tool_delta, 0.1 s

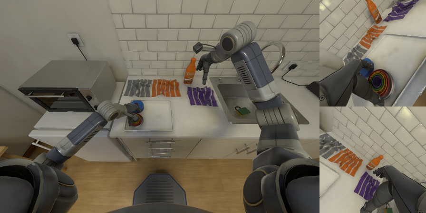R 215 330 468, 0 100 0, 0 0 100, 96, tips 15 -12 123, 21 106 124, 4 106 125, -13 107 122, -28 104 102. L -159 566 362, 0 100 0, -35 0 -94, 93, tips 14 8 124, 24 -101 125, 6 -100 126, -10 -41 65, -21 -39 60. Base. Head 0 52. Camera 1540, 0 78 62, 100 0 0

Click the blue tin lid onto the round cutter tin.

R500500500 L496492483500500500499t500500500i500500500m500500500r500500500l500500500 B500500500
